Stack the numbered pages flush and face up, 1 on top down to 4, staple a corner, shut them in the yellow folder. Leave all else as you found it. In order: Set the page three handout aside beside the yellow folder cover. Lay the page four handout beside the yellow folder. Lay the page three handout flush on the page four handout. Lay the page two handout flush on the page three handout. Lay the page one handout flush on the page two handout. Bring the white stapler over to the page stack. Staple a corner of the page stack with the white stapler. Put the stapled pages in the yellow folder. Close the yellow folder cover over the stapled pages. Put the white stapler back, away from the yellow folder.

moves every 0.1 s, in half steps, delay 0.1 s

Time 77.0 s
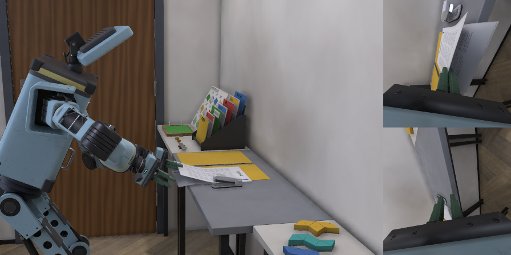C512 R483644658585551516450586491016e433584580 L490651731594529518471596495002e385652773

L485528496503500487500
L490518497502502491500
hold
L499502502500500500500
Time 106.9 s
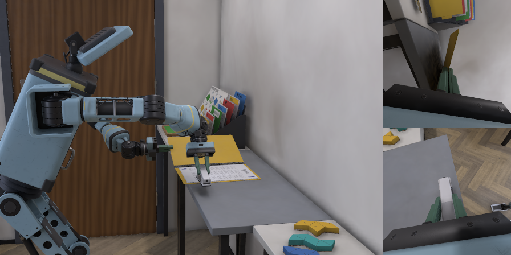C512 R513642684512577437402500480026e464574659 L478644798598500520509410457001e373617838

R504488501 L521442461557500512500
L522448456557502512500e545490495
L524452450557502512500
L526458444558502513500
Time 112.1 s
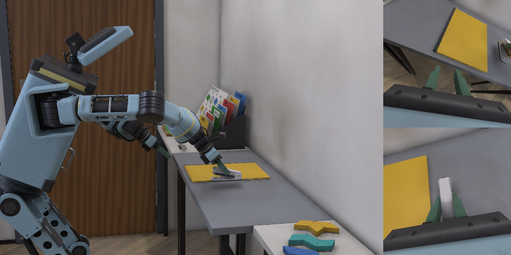C512 R538648700562577513521500402026e465568637 L475643751573567513529487405034e407625814

R502532501500498500500
R500518500
R500510500
hold
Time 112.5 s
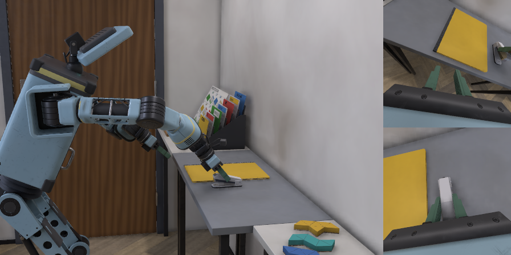C512 R538654700562577514523500403026e465573638 L475643751573567513529487405034e407625814

hold
hold
hold
R500506500500500503518
hold
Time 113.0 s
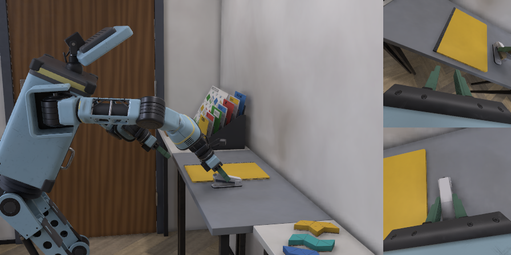C512 R538654700563576514523500403027e465573638 L475643751573567513529487405034e407625814

hold
hold
hold
hold
R498498499
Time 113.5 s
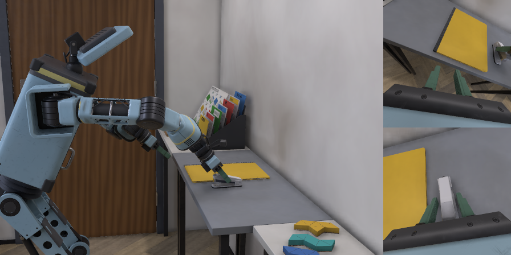C512 R538654700562577514523500403044e465573638 L475643751573567513529487405034e407625814

R494494498
R488486496
R478472493
R465462490
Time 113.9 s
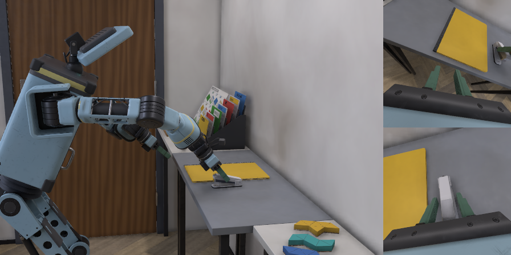C512 R537652700562577514523500403044e465572637 L475643751573567513529487405034e407625814

R449456478
R436454468
R424456458e479454433
R418460453
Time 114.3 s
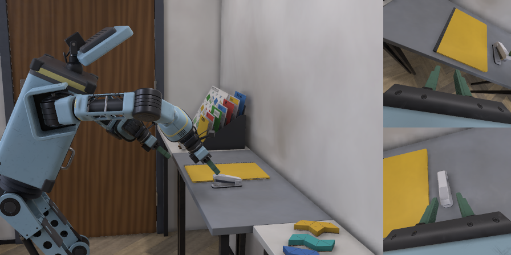C512 R522641693562577515523500403044e461562623 L475643751573567513529487405034e407625814

R420464452
R429470457
R450478470
R469486481
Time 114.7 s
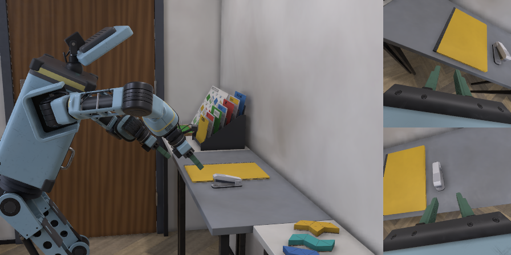C512 R509635685562577515523500403044e457557612 L475643751573567513529487405034e407625814

R485494490
hold
hold
hold
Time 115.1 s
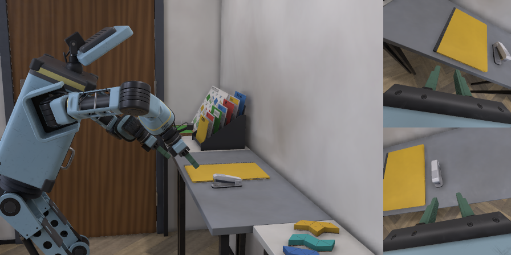C512 R506634683562577515523500403044e455556609 L475643751573567513529487405034e407625814

hold
hold
hold
hold
